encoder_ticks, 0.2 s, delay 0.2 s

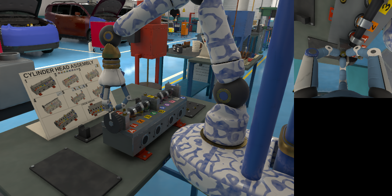R joints 9 18 40 110 -4 57 -138, 405 197 182, -9 11 -99, -98 17 11, 18, tips 0 -17 132, 15 8 132, -15 8 132. Torso joints 511. Base. Camera -86 712 507, 52 -77 -37, -82 -57 2
2152,2256,2502,3305,1999,2698,481,18,0,-17,132,15,8,132,-15,8,132,511,0,0,2048

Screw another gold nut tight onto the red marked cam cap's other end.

2274,2302,2661,3306,1916,2705,125,17,0,-15,132,14,8,132,-14,8,132,511,0,0,2048
